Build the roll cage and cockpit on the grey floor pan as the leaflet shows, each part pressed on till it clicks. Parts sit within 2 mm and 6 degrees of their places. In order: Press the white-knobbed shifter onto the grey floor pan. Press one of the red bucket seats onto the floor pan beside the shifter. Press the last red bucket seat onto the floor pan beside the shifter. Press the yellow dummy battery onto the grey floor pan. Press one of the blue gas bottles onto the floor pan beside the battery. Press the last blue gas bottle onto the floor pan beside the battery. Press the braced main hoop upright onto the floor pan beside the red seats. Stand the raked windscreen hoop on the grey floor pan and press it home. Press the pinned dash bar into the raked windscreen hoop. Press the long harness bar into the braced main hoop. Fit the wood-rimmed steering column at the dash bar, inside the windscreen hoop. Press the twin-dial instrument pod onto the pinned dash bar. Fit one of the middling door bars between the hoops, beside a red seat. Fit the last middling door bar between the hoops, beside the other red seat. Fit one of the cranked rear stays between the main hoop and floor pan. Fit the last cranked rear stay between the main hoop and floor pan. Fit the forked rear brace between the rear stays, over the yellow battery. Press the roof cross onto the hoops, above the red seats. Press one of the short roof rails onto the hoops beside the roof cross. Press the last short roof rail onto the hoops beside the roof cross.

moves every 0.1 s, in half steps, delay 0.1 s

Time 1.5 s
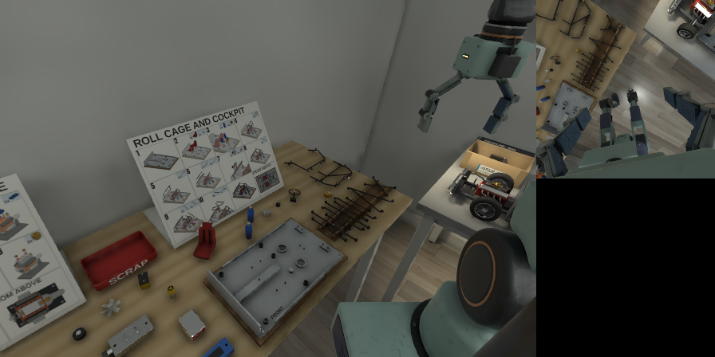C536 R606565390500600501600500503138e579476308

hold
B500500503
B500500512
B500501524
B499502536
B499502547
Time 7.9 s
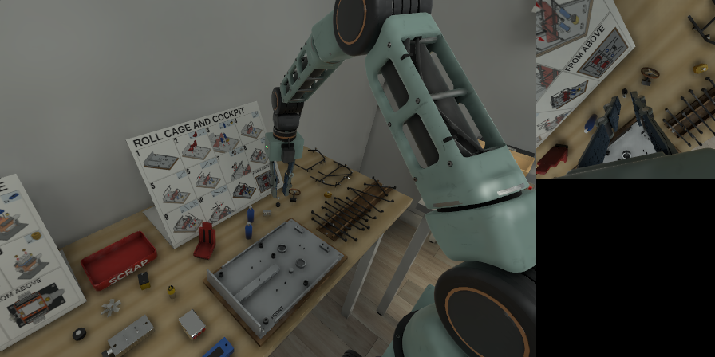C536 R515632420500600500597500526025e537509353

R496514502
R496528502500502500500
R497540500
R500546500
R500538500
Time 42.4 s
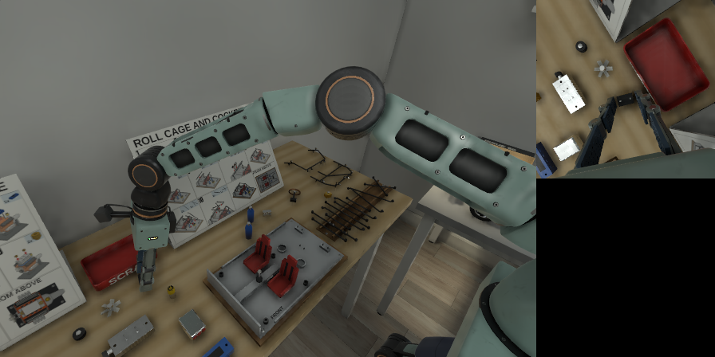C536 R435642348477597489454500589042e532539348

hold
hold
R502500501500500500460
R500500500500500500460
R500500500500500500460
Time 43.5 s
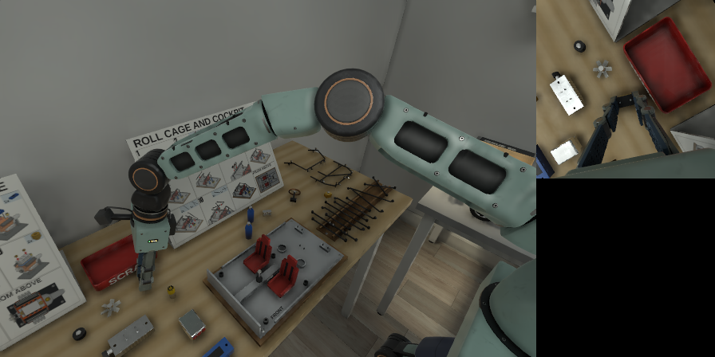C536 R435642348476597489454499589030e532539347

R500458500500498500500
R504428501500496500500
R510410503498494499500e526454505
R529400508498494499500e539442513
R549406513498492499500e552432518
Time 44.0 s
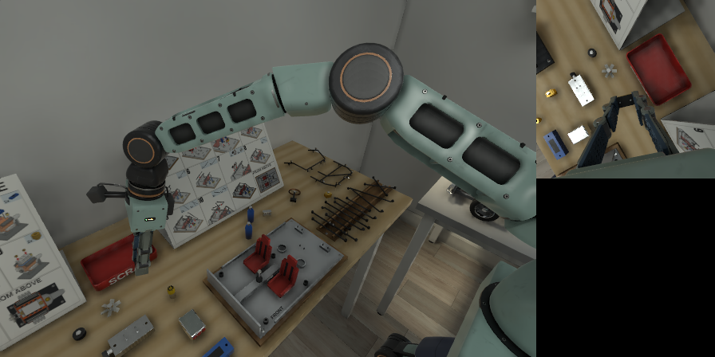C536 R438623348477596488451499587030e538527349

R572422521500492500500e567424522
R589444527500492497500e577430525
R602468529500492497500
R605486532498492499500
R608496531498492499500
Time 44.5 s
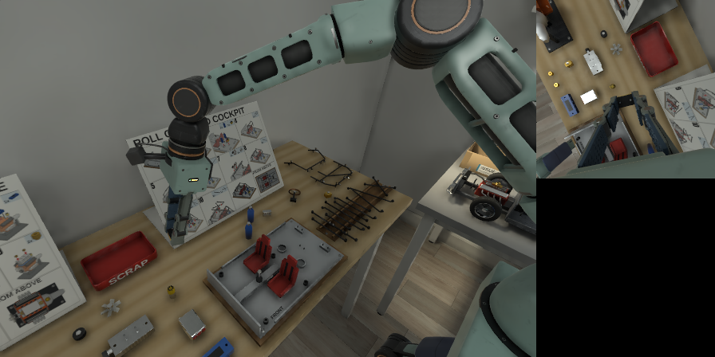C536 R462610355477596487445498583030e558508355

R609498533498492499500
R606500530498492496500
R608502531498492496500
R608502531498492499500
R609502533498492499500
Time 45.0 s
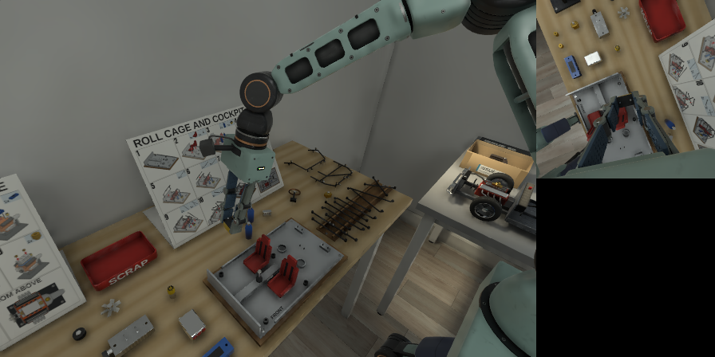C536 R491609364478597485439499579030e581498357

R608502531500492497500
R606506533500492497500e577484502
R605514532498492499500
R600528531498492499500
R587552525498492499500
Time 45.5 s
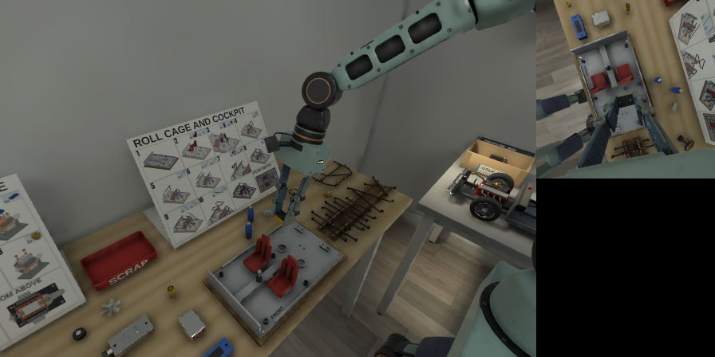C536 R517612371480597484434499575030e597494357

R571572520500494497500
R541582512501494498500
R518582506
R503566502
R500544500
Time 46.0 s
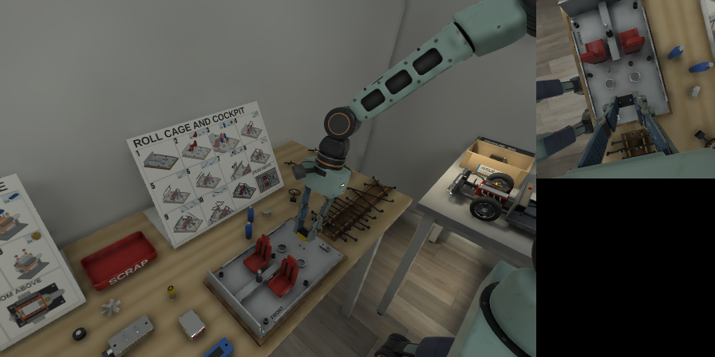C536 R530633375481597482430500572030e602503367

R500520500
R500506500500500500500
hold
hold
R500504500500498500500
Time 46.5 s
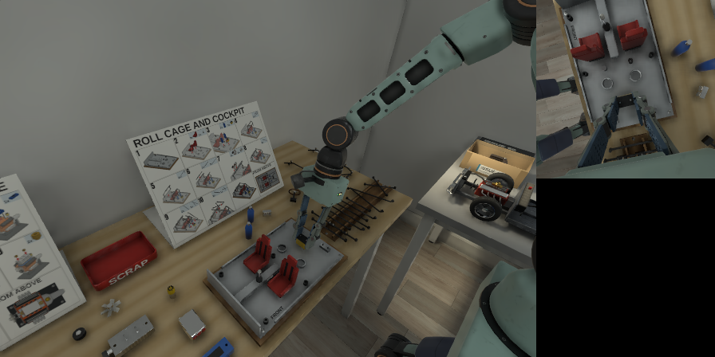C536 R530635375481597482430500572030e600504368

R502508501
R499510502500498500500
R499508502
R500508500
R500508500
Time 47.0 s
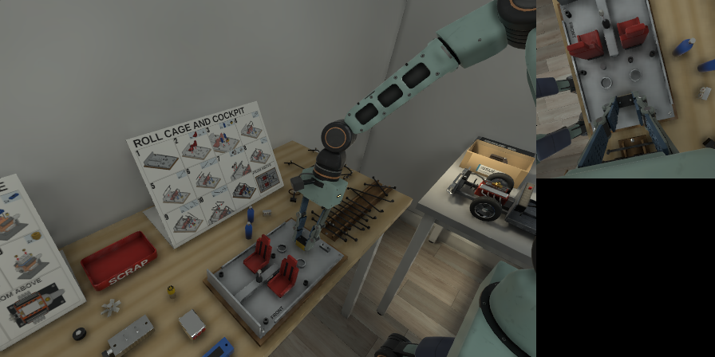C536 R530638375481597482429500571030e600506370

R500506500
hold
hold
R500506500
R500512500
R500514500
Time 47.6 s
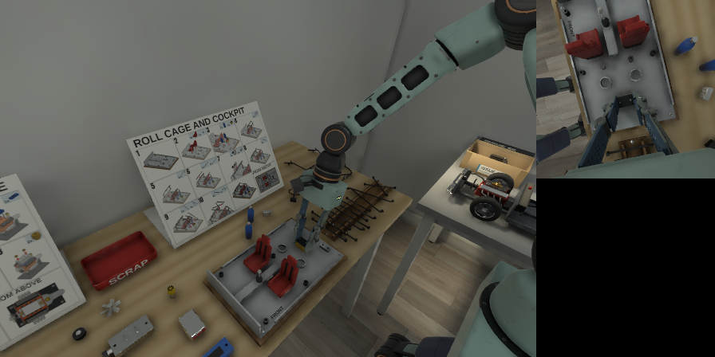C536 R530639375481597482429500571030e599506370

R500516500
hold
hold
R500506500
R500498500
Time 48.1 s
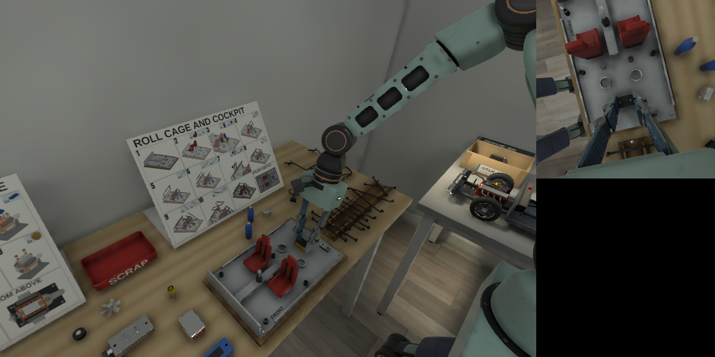C536 R530639375481597482429499571030e599506370

R500496500
hold
hold
R500498500500500500510
R500498500500500500508
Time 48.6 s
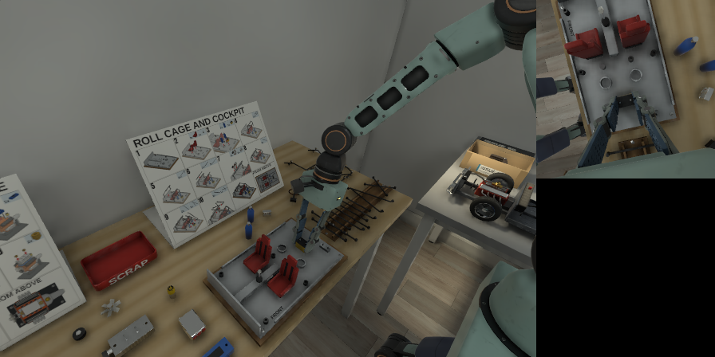C536 R530639375481597482429499571033e600506370

R502500501
hold
hold
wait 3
R500484500
R497464500501500498500
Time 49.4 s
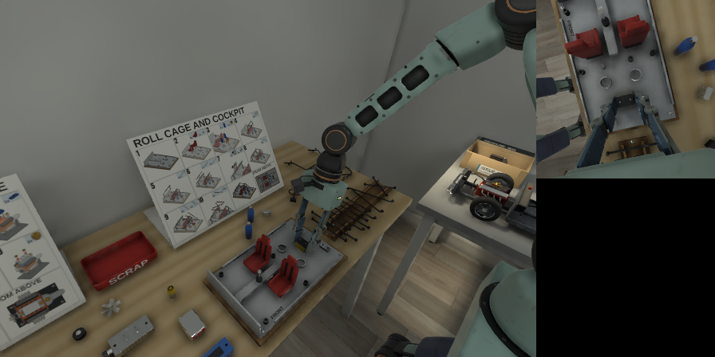C536 R530639375481597482429499571038e600506370

R492440504504500495500
R480428512505502494500
R458434531507502491500
R436450546509502489494
R420472556510502490500
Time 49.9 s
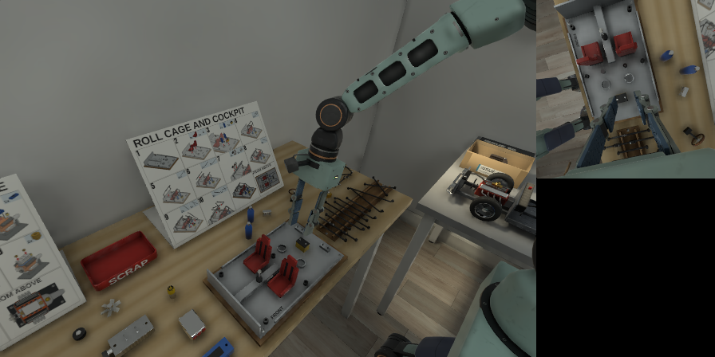C536 R523622380486598487430500571038e594499362

R416486561510502490500
R418496562510502490500
R418502562510504490500
R423514556510504490500
R433524549511502493500
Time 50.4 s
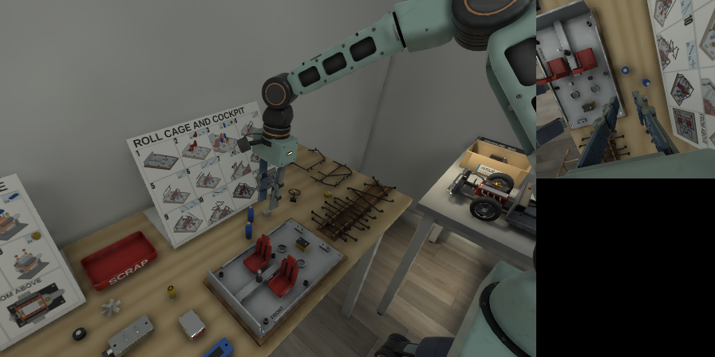C536 R501620396496600495432501573032e573512367

R457534532508502496500e453546511
R482536514507500498500e477530510
R498524503e492512504
R500508500502500501500
hold
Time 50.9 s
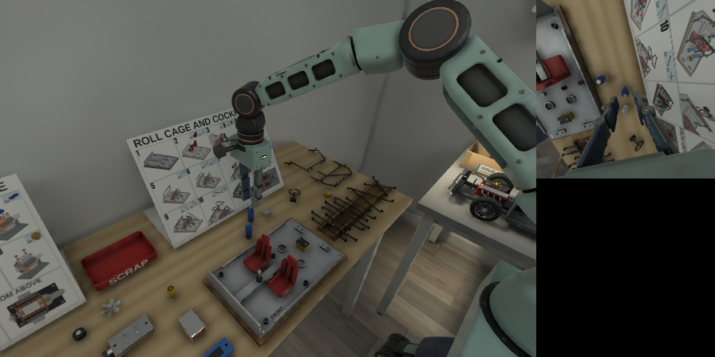C536 R494627402500600500432500574032e566519369

hold
R498516499
R500532497
R500544497
R500546500
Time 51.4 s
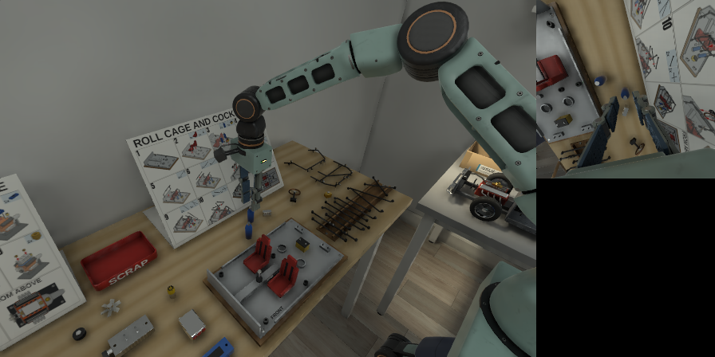C536 R493630402500600500433500574032e565520369

R500538500
R500526500
R500514500
hold
hold
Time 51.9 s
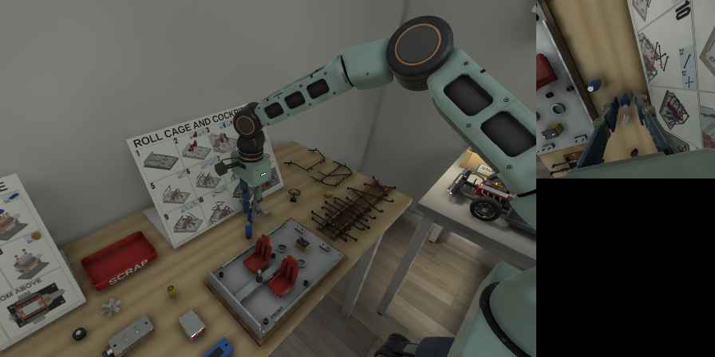C536 R493639402500600500432500574032e563525371

hold
R500500500500500500468
hold
hold
hold
hold
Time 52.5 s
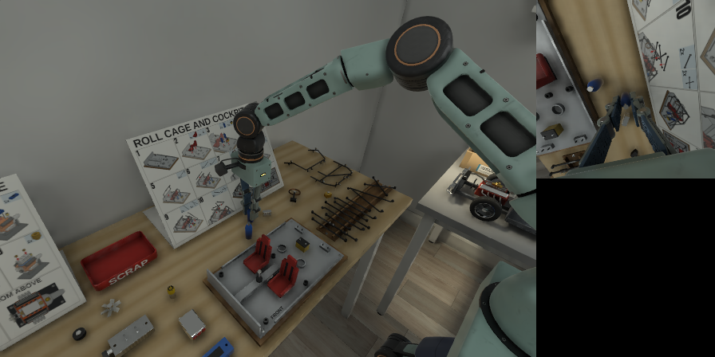C536 R493639402500600500432499574019e563525371

hold
hold
hold
R500480500
R502460497
R514442483
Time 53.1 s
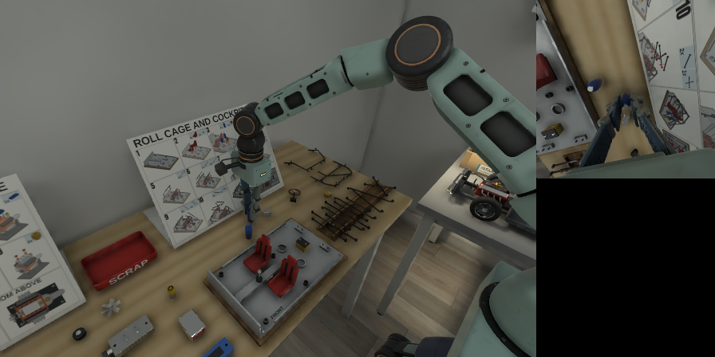C536 R493636402499600501432499574018e564522370

R528436464500498500500
R546450442
R557472425498498499500
R564490416498498499500
R564500416498498499500
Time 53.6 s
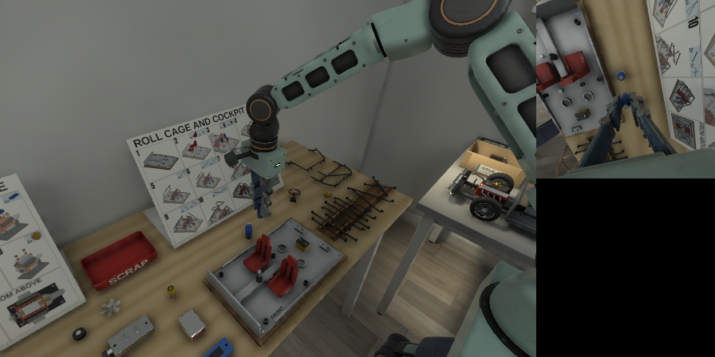C536 R504624388499600501431498573018e575504361

R557514425e527466475
R544526441497498498500
R526532467
R509530489498498499500
R501520498
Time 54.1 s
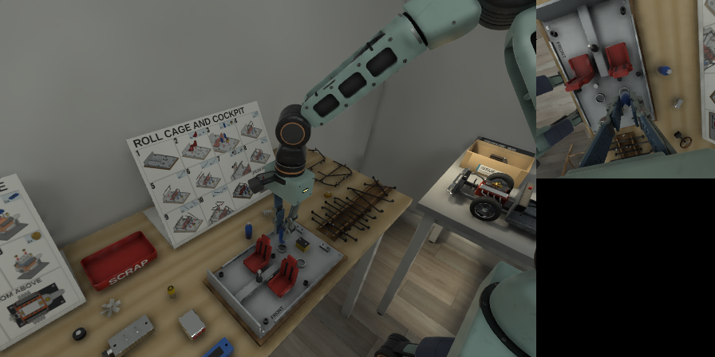C536 R515629373500600500430500572018e578500358

hold
hold
hold
R498504499
R498510499
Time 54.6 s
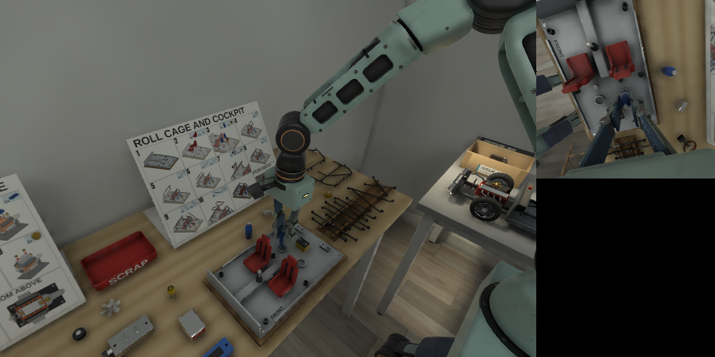C536 R515631373500600500430500571018e577500358

R500510500
R500508500
R500512500
R500516500
hold
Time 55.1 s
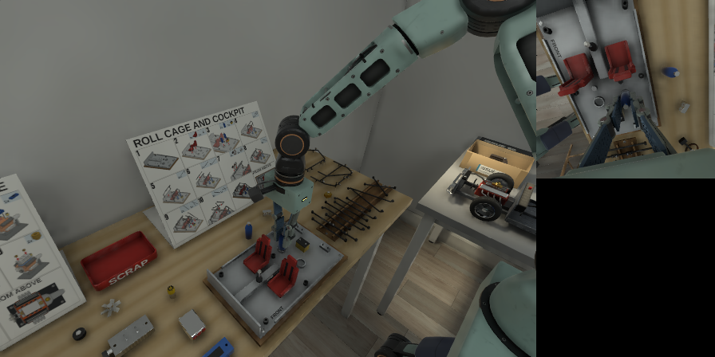C536 R515634372500600500430500571018e575502359

R500502500
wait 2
R500506500
R500512500
R500516500
R500518500
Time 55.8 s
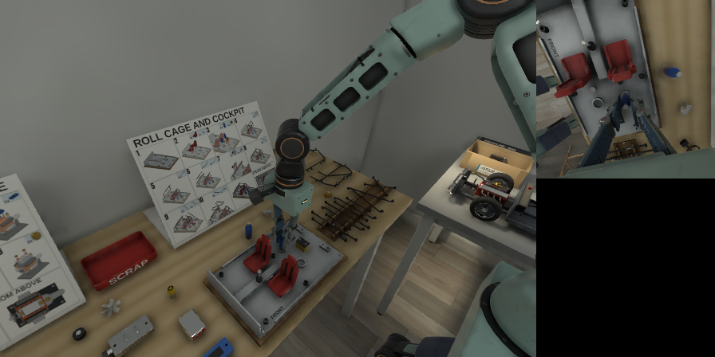C536 R515635372500600500430500571018e575502359

hold
hold
R500506500
R500498500
R500496500
hold
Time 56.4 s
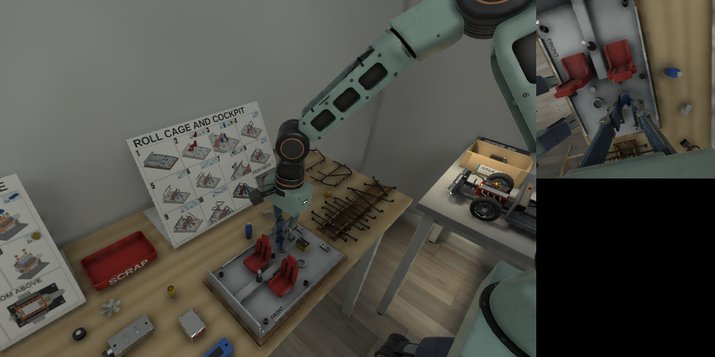C536 R515635372500600500430500571018e575502359

hold
R500498500500500500510
R500500500500500500509
R500502500
hold
hold
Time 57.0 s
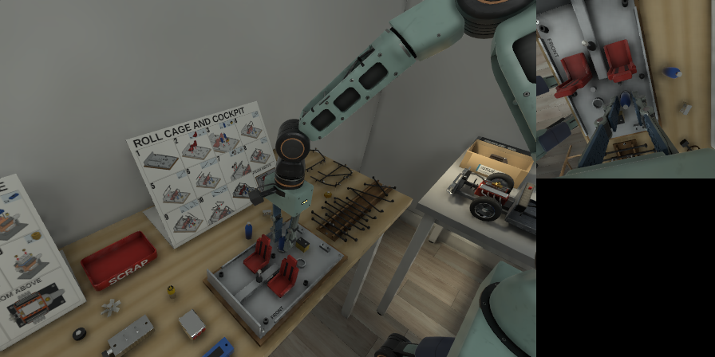C536 R515635372500600500430499571028e575502359

hold
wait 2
R500482500
R499462502
R491440505
R476432514
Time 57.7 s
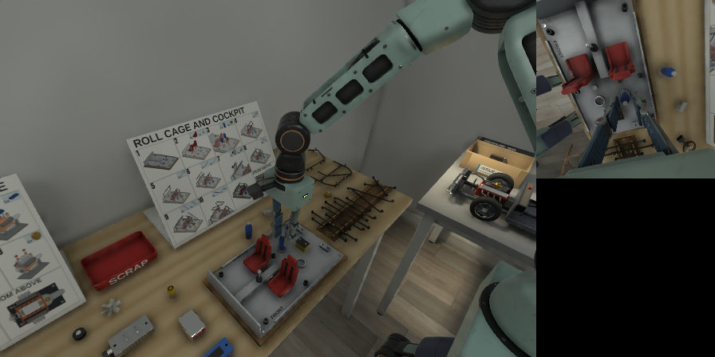C536 R514628373499600501430499571028e578499357

R448450530500502500500
R421478545498502499505
R411502552
R420514546500502500500
R448526530
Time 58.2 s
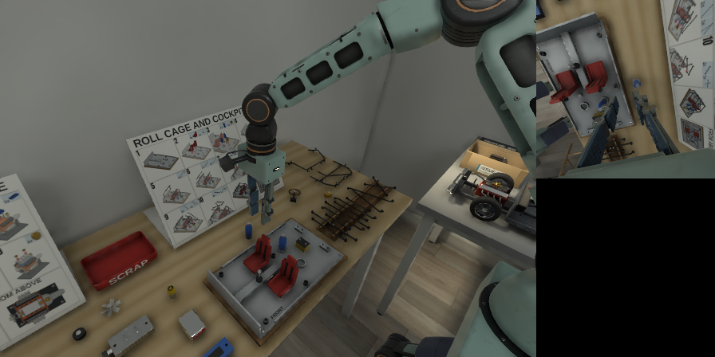C536 R496622384500600499431501572033e569508361

R475534516
R492524507
hold
hold
hold
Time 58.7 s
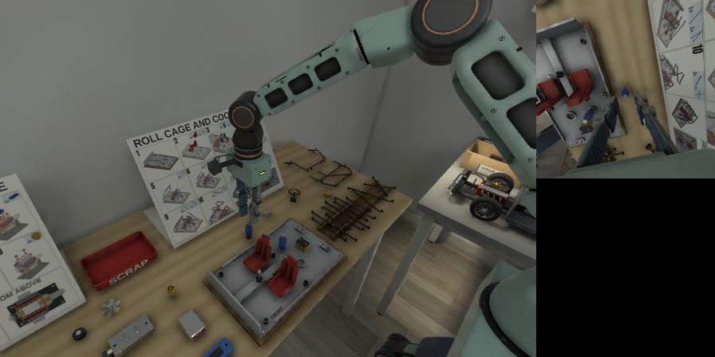C536 R493627386500600500431500573033e565512363

R500514500
R500530497502498501500
R500544497
R500546500
R500540500e492524514
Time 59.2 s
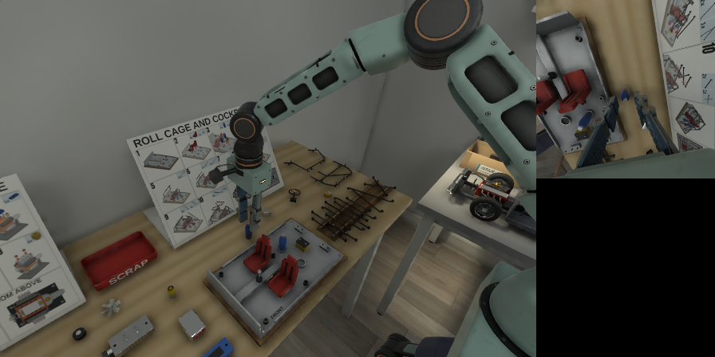C536 R493635386500600501431499572033e563515364

R500528500
R500514500
hold
hold
hold
R500500500500500500468
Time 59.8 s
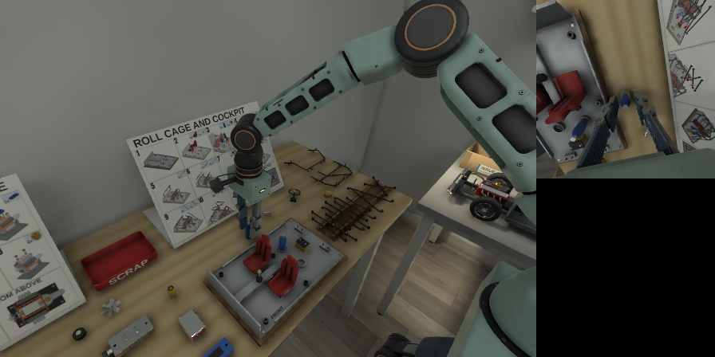C536 R493639386499600501431499572033e562518366

hold
hold
hold
hold
hold
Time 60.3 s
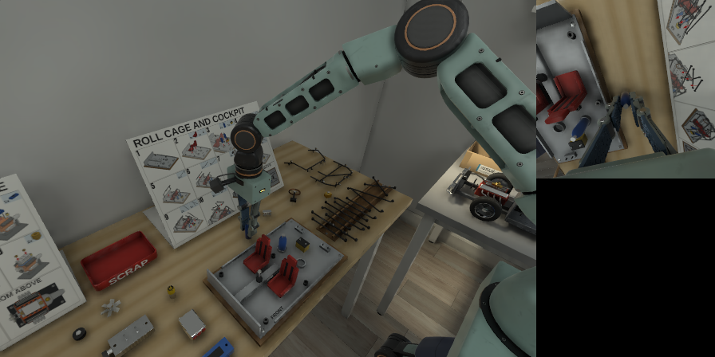C536 R493639386499600501431499572019e562518366

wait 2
R500482500
R500460500
R505432497
R512416491
R528408481
